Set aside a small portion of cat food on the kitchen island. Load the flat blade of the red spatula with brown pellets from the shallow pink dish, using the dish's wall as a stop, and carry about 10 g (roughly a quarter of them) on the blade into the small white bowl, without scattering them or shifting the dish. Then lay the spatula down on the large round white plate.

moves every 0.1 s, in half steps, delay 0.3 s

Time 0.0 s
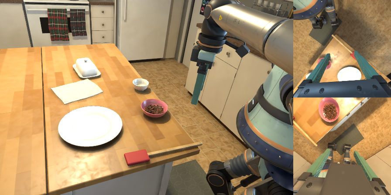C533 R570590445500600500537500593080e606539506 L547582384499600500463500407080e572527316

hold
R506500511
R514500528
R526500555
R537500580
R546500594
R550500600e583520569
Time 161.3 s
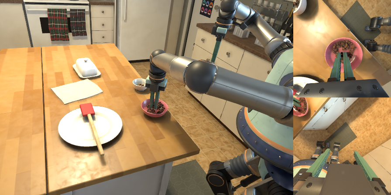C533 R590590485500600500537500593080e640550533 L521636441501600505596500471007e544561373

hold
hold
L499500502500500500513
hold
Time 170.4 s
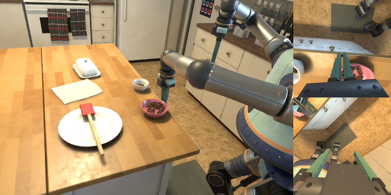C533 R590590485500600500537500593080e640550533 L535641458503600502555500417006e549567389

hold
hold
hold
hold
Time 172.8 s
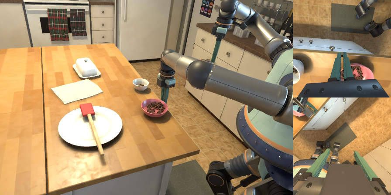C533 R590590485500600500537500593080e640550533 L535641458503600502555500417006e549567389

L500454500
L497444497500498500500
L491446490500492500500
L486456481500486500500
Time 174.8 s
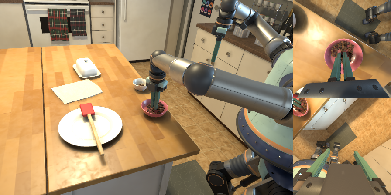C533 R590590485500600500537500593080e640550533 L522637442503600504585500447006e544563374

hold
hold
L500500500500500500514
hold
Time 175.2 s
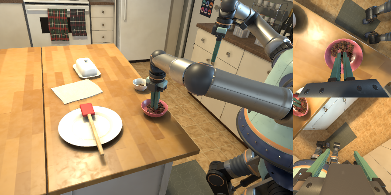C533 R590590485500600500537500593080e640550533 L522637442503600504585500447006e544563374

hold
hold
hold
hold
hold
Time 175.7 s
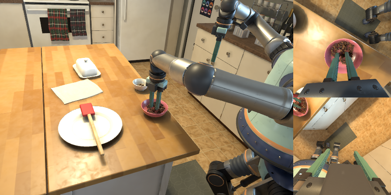C533 R590590485500600500537500593080e640550533 L522637442503600504585500447020e544563374

hold
hold
L500486500500500500528
L500470500
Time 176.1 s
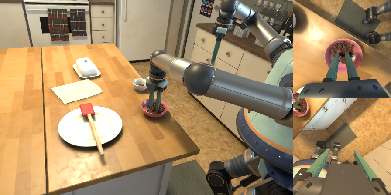C533 R590590485500600500537500593080e640550533 L522637442503600504585500447020e544563374

L499448497502498501500
L502432490503496499500
L508428471503490499500e502452460
L515432450505482498500
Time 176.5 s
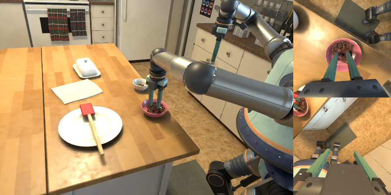C533 R590590485500600500537500593080e640550533 L522634442502600504585500447032e544561373

L522438431508476497500
L525444419509472495500
L527448418509470495500
L525452424507472494500
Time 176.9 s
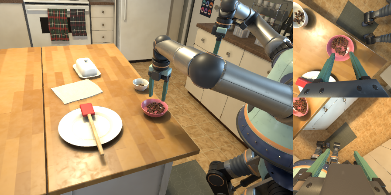C533 R590590486500600500537500593080e640550533 L524619436502600507589501454048e544552364

L519464441506480496500
L512478462503488497500
L505490483502494496500
hold
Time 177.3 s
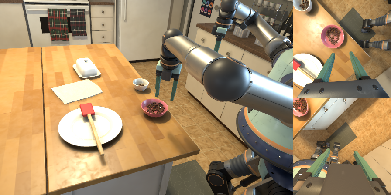C533 R590590485500600500537500593080e640550533 L529607419502599515597501474048e547546341

L498502499
hold
hold
L500500500
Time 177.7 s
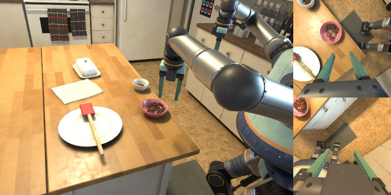C533 R590590485500600500537500593080e640550533 L531604414503598517598500480048e549546335

hold
hold
hold
hold
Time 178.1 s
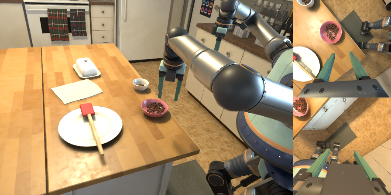C533 R590590485500600500537500593080e640550533 L531605413504598517598500480048e549546335

hold
hold
hold
hold
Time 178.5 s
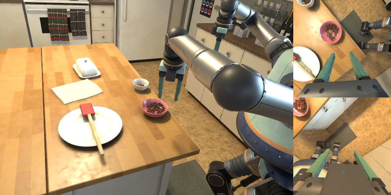C533 R590590485500600500537500593080e640550533 L531605413504598517598500480048e549546335

done
